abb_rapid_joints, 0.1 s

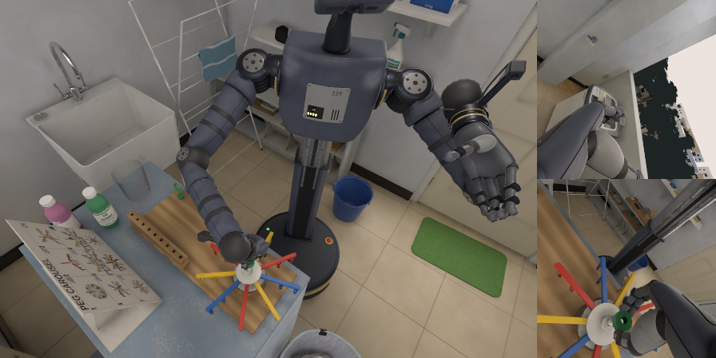R joints 58 26 -66 75 84 -104 -126, 504 -146 165, 18 3 -98, -97 17 -17, 26, tips 15 26 124, 24 68 125, 6 67 125, -10 42 56, -22 42 51. L joints 56 41 -12 139 28 -103 145, 516 247 656, 85 -52 4, -50 -80 34, 96, tips 15 12 123, 21 -106 124, 4 -106 125, -13 -107 122, -28 -104 102. Torso joints 919. Base. Camera 876 -25 1003, -64 -12 -76, -21 98 2
T_ROB_R: MoveAbsJ [57.7,26.0,-65.8,75.1,83.9,-103.8,-125.7], vmax, fine, tool0;
T_ROB_R: g_MoveTo 25.9;
T_ROB_R: Set_thumb [15.5,26.3,124.3];
T_ROB_R: Set_index [23.6,67.6,125.2];
T_ROB_R: Set_middle [6.2,66.6,124.8];
T_ROB_R: Set_ring [-10.1,42.2,56.0];
T_ROB_R: Set_little [-22.1,41.7,50.7];
T_ROB_L: MoveAbsJ [56.5,41.5,-12.2,139.0,28.0,-102.6,145.0], vmax, fine, tool0;
T_ROB_L: g_MoveTo 96.0;
T_ROB_L: Set_thumb [15.0,12.0,123.1];
T_ROB_L: Set_index [21.1,-105.6,124.2];
T_ROB_L: Set_middle [4.0,-106.2,125.3];
T_ROB_L: Set_ring [-12.6,-106.9,121.5];
T_ROB_L: Set_little [-28.2,-104.4,102.2];
Set_torso [919.4];
Set_base [0.0,0.0,0.0];

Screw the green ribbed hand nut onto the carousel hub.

T_ROB_R: MoveAbsJ [56.8,26.5,-65.7,75.5,83.4,-102.7,-125.8], vmax, fine, tool0;
T_ROB_R: g_MoveTo 11.3;
T_ROB_R: Set_thumb [17.2,46.1,118.4];
T_ROB_R: Set_index [22.0,56.9,122.4];
T_ROB_R: Set_middle [6.0,57.9,121.1];
T_ROB_R: Set_ring [-10.6,41.7,56.6];
T_ROB_R: Set_little [-21.5,41.8,51.4];
T_ROB_L: MoveAbsJ [56.4,41.5,-12.2,139.0,28.0,-102.5,145.0], vmax, fine, tool0;
